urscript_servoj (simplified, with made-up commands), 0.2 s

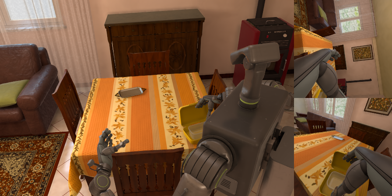R joints -19 56 143 21 -70 79, 421 -432 235, 27 27 -93, 84 -53 9, 113, tips 18 -10 148, 25 121 149, 4 121 149, -15 121 145, -33 121 123. L joints 9 28 114 105 -47 59, 559 184 429, -9 -92 39, -94 21 27, 114, tips 16 32 135, 25 -144 135, 5 -144 136, -15 -145 132, -33 -139 110. Torso joints 920. Camera -134 777 1214, 54 -64 -55, -79 -61 -5
right: servoj([-0.3323, 0.9836, 2.4979, 0.3649, -1.2224, 1.3707])
right: rq_move(3)
right: set_thumb([0.018, -0.010, 0.148])
right: set_index([0.025, 0.121, 0.149])
right: set_middle([0.004, 0.121, 0.149])
right: set_ring([-0.015, 0.121, 0.145])
right: set_little([-0.033, 0.121, 0.123])
left: servoj([0.1575, 0.4843, 1.9818, 1.8396, -0.8169, 1.0280])
left: rq_move(0)
left: set_thumb([0.016, 0.032, 0.135])
left: set_index([0.025, -0.144, 0.135])
left: set_middle([0.005, -0.144, 0.136])
left: set_ring([-0.015, -0.145, 0.132])
left: set_little([-0.033, -0.139, 0.110])
set_torso([0.920])

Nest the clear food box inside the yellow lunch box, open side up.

halt
